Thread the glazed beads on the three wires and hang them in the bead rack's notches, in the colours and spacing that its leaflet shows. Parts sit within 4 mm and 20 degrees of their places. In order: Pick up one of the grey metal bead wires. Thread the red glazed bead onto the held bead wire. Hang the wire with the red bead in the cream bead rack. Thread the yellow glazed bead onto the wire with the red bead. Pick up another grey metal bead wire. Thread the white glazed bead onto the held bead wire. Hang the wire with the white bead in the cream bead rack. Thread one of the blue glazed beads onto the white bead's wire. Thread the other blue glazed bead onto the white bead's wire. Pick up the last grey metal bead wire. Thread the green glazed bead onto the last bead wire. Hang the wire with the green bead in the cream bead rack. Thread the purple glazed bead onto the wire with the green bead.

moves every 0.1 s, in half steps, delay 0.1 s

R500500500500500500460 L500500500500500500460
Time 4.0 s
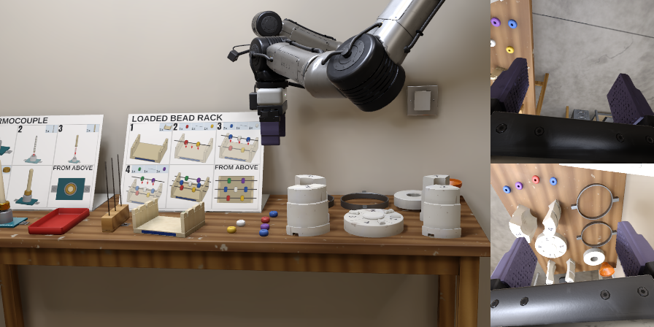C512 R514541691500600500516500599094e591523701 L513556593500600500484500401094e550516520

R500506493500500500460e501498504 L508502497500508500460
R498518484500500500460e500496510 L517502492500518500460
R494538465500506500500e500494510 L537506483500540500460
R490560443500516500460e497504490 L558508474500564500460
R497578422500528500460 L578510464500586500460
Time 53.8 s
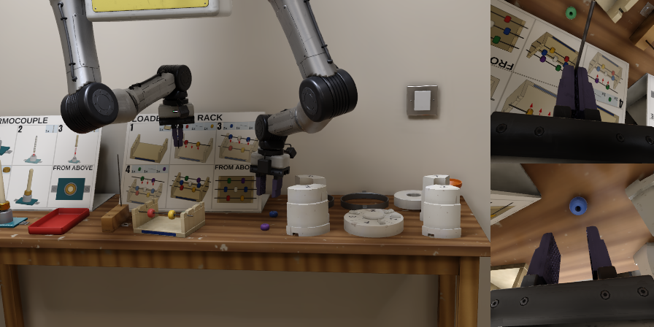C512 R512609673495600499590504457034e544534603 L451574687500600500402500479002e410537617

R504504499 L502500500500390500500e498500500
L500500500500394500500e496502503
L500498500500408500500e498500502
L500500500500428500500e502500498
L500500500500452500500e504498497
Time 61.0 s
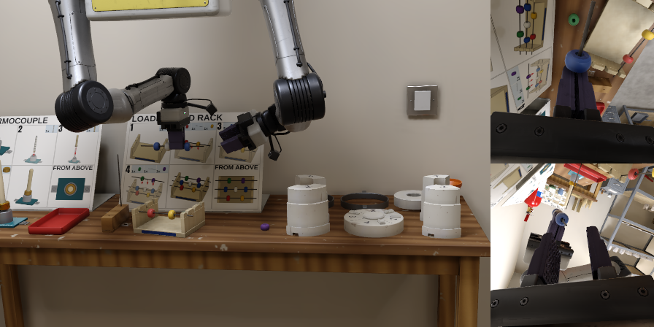C512 R483572676412546510516548414034e529534592 L451577681500600500479500402002e406536612

R550508472499492437500e534482485 L494608394500520498500
R543504479501492449500e525488490 L495602412500518498500
R534504485500494462500 L496582436500514498500
R519502493499496478500 L498554462500508498500
R508502497499498490500 L499530482
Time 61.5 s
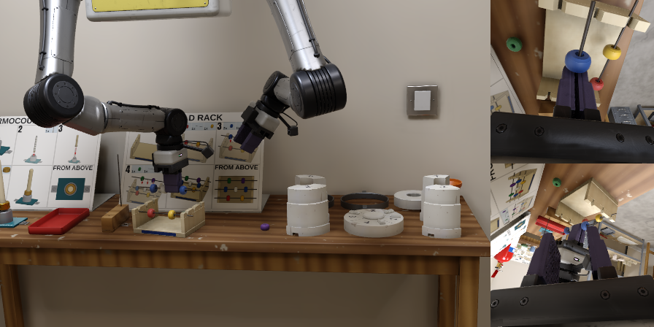C512 R496574670444583504542533415034e537530588 L449601657501600499463500407002e394531602

L501512496
hold
R500500500
hold
hold
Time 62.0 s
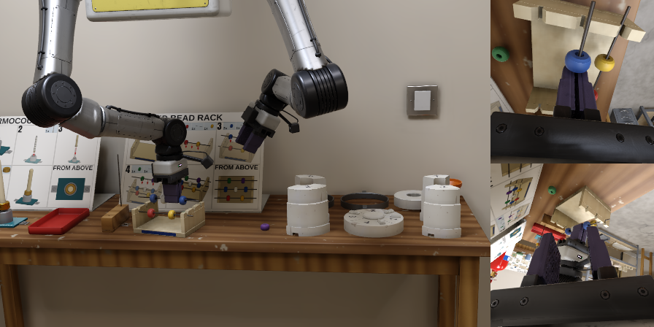C512 R497574669448585503544530415034e538530588 L449605655501600499462500407002e393531601

L500502500
L498508502
L498518502
L500524502e496506515
L500526500
L500524500
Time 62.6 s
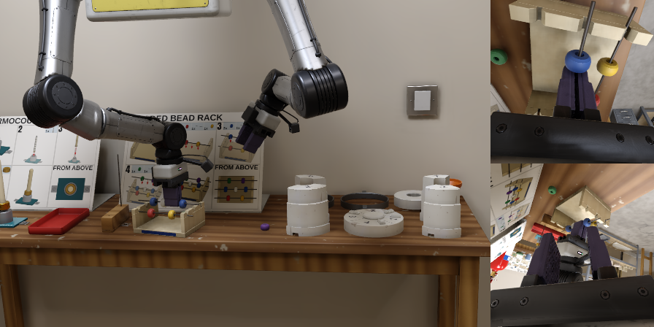C512 R497574669448585503544530415034e538530588 L449608655501600499462500407002e393532603

L500518498
L502510500500500500512
L500506500
hold
hold
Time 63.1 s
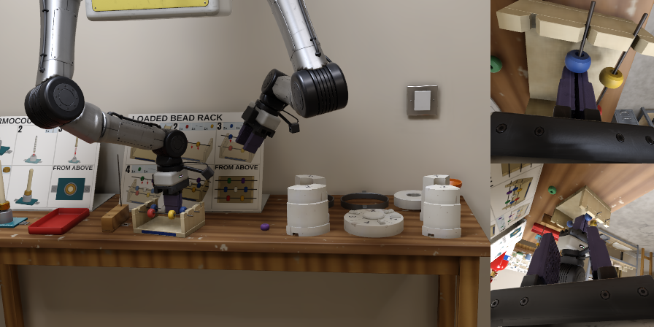C512 R497574669448585503544530415034e538529588 L449612655501600499462500407006e394532605

hold
hold
L500498500
L500488500
L500476500500500500508
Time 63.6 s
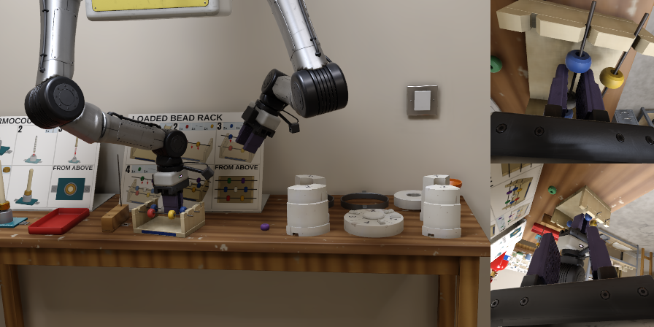C512 R497574669448585503544530415034e538529588 L449612655501600499462500407014e394532605

L500464500
L500460500500504500500
L498472498500514500500
L494486501500528500500
L491496505500556500500e451518538
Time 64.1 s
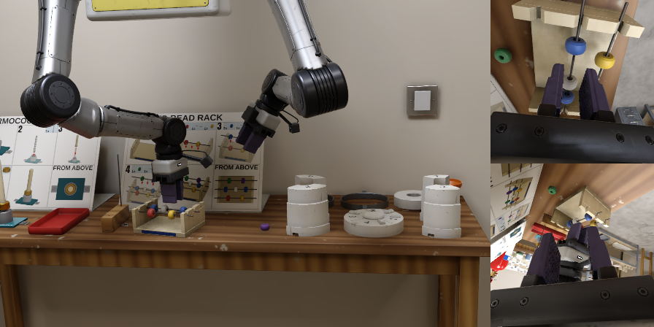C512 R497574669448585503544530415034e538529588 L449604655501600499453500412022e391531603

L487498506500582500500e434524558
L483500507502600502500e426526574
L483502507502608500500e429520581
L485502506500610500500e434516587
L485500506500606500500e444512585
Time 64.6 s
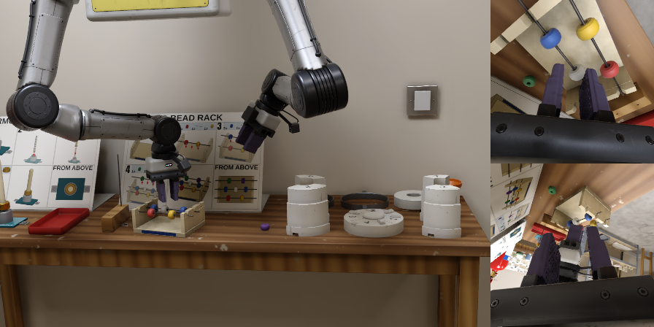C512 R497574669448585503544530415034e538529588 L445604657501600500402501478022e374537622

L488500504500592500500e457510575
L490500503500574500500
L496500503500552500500
L498500502500530500500
L500500500500514500500
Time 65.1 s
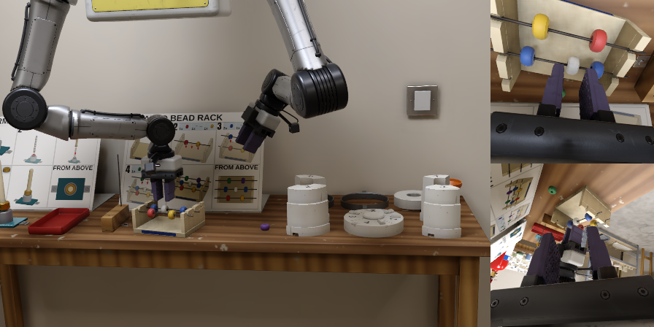C512 R497574669448585503544530415034e538530588 L443604657500600500406500535022e367538634

L500500500
hold
hold
L500504500
L500510500
L500520500
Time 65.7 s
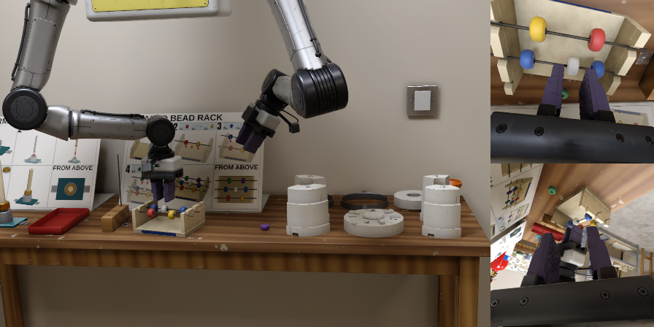C512 R497574669448585503544530415034e538530588 L443605657500600500408500538022e367538636

L500526500
L502524500
L504514497
L510506497
L513502494
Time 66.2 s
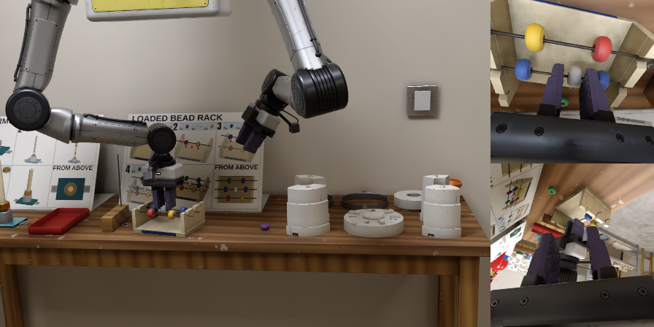C512 R497574669448585503544530415034e538530588 L444609657500600500408500538022e369539636

L515500494
L511500494
L508500497
hold
hold
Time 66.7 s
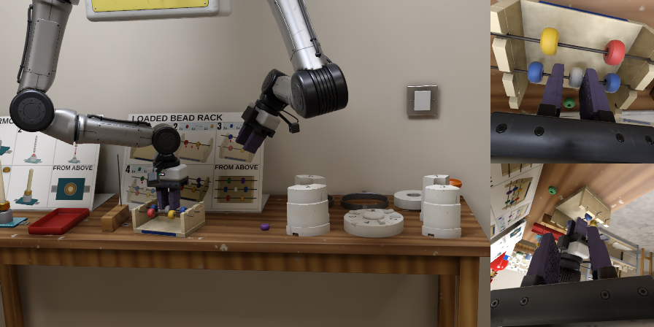C512 R497574669448585503544530415034e538530588 L446610656500600500408500538022e371539635

L498496500
L496480501
L496460501500502500508
L496428501500510500500
L490402503500522500500e470492519
